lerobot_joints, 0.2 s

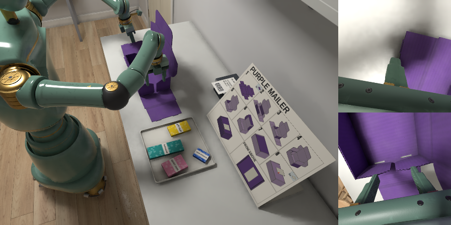R joints 103 29 -88 84 126 -111 -2, 579 -142 88, 1 3 -100, 100 4 1, 67. L joints 118 47 -117 101 110 -79 78, 561 266 38, 17 2 -98, 5 -100 -1, 0. Torso joints 225. Base. Camera 392 -888 828, 20 59 -79, 95 -32 0
{"right_j1.pos": 103.1, "right_j2.pos": 28.8, "right_j3.pos": -87.6, "right_j4.pos": 83.5, "right_j5.pos": 126.3, "right_j6.pos": -110.8, "right_j7.pos": -1.6, "right_grip.pos": 61, "left_j1.pos": 117.7, "left_j2.pos": 47.4, "left_j3.pos": -117.3, "left_j4.pos": 100.9, "left_j5.pos": 110.4, "left_j6.pos": -79.2, "left_j7.pos": 78.4, "left_grip.pos": 0, "t1.pos": 225.1, "forward.pos": 0.0, "left.pos": 0.0, "turn_left.pos": 0.0}

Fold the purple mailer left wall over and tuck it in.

{"right_j1.pos": 102.2, "right_j2.pos": 28.3, "right_j3.pos": -87.9, "right_j4.pos": 82.3, "right_j5.pos": 126.0, "right_j6.pos": -110.7, "right_j7.pos": -2.5, "right_grip.pos": 62, "left_j1.pos": 119.9, "left_j2.pos": 47.8, "left_j3.pos": -115.2, "left_j4.pos": 101.0, "left_j5.pos": 115.2, "left_j6.pos": -79.0, "left_j7.pos": 76.5, "left_grip.pos": 0, "t1.pos": 224.6, "forward.pos": 0.1, "left.pos": -0.2, "turn_left.pos": 0.0}
